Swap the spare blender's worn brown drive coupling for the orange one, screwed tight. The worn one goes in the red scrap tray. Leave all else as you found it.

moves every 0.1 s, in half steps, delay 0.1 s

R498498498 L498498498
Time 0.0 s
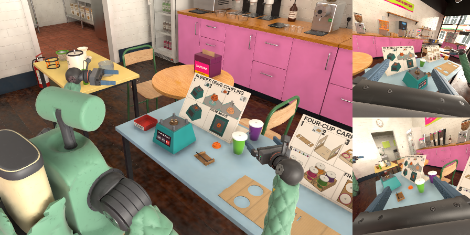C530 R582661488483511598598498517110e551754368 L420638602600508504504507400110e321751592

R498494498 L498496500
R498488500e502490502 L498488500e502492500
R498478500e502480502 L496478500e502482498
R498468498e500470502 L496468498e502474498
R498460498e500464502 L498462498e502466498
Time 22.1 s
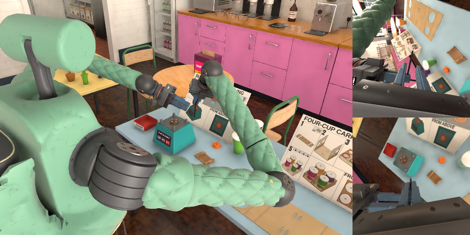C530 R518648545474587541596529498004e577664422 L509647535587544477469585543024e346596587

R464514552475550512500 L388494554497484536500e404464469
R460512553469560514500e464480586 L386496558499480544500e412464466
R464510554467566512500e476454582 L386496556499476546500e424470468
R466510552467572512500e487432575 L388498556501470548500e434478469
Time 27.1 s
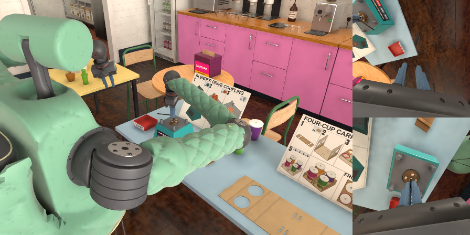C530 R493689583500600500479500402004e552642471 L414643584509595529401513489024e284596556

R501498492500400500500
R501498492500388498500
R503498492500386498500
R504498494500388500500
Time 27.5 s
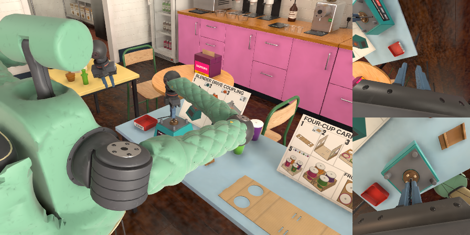C530 R493689583500600500545500411004e554638471 L414643584509595529401513489024e284596556

R504498494500388500500
R504498494500386500500
R506498496500388500500
R506498496500388500500
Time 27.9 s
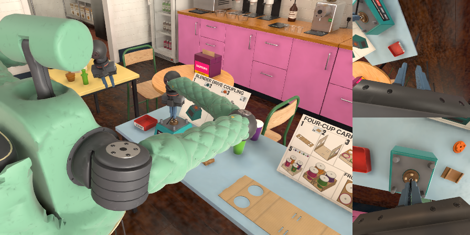C530 R494689582500600500596500472004e556632471 L414643584509595529401513489024e284596556

R506498498500390500500
R504498500500388500500
R504498500500386500500
R504498500502388500500
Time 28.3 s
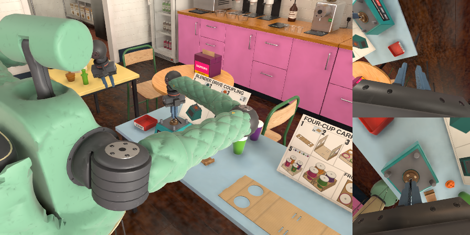C530 R495689582500600499586500551004e557628472 L414643584509595529401513489024e284596556

R502498502502386500500
R502498502500386500500
R500498502500386498500
R500498502500386500500
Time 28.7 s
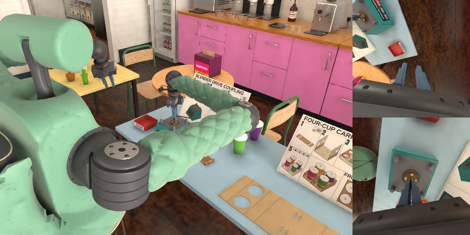C530 R495689583500600500523500597004e557624472 L414643584509595529401513489024e284596556

R498498502500388500500
R498498502500388500500
R496498502500386500500
R496498500500386500500
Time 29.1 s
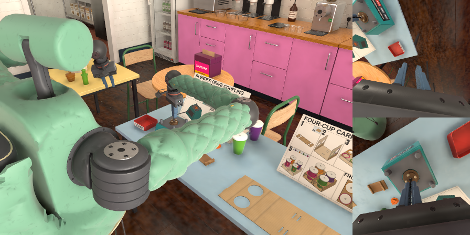C530 R495689584501600500444501583004e556621473 L414643584509595528401513489024e284596556

R496498500500386500500
R496498500500390502500
R496496498500406502500
R496494498500430500500
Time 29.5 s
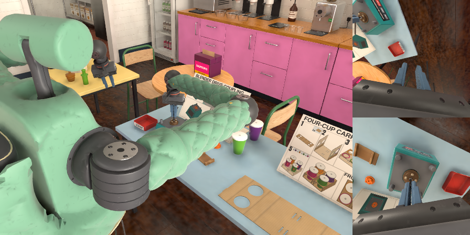C530 R494689584500600500401500516004e556619474 L414643584509595529401513489024e284596556

R498490498500464500500
R500484498500496500500
R502484496502540500500 L500494496
R504488496502578500500
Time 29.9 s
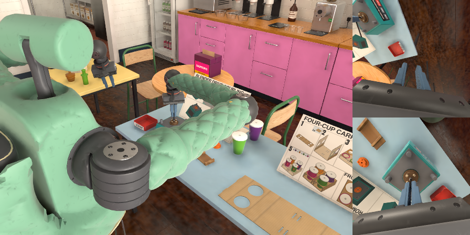C530 R494688585500600499401500486004e556618474 L414643584509595528401513489024e284596556

R504494496500602500500e490524505
R504496496500610500500
R504498494500614500500
R504496494502614500500
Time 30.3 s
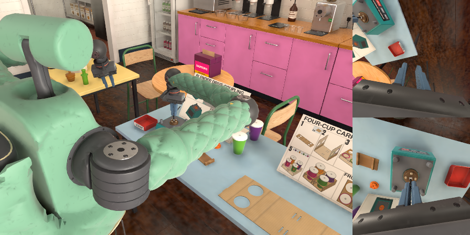C530 R494687584500600500413500549004e556620474 L414643584509595529401513489024e284596556

R503498492502612500500
R501498492500612500500
R501496492500614500500
R501496492500612500500
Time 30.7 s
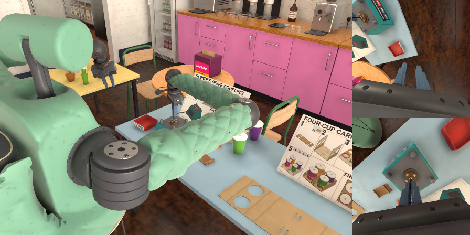C530 R495687584500600500478500597004e557622473 L414643584509595529401513489024e284596556

R499496492502612500500
R499498492502614500500
R496496494500614500500
R496496494500612500500
